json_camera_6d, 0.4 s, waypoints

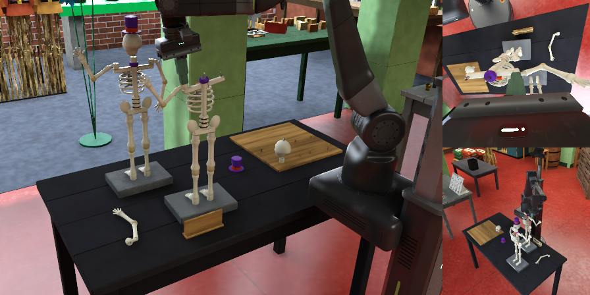R -103 -187 1223, 11 86 50, -87 32 -37, 0. Base. Camera 814, 3 -90 -44
{"arm": {"position": [-0.103, -0.187, 1.223], "rotation": [0.477, 0.400, -0.783, -0.872, 0.323, -0.367], "gripper": 0.000}, "base": [0.000, 0.000, 0.000]}

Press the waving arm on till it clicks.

{"arm": {"position": [-0.102, -0.181, 1.226], "rotation": [0.478, 0.398, -0.783, -0.873, 0.317, -0.371], "gripper": 0.000}, "base": [0.000, 0.000, 0.000]}
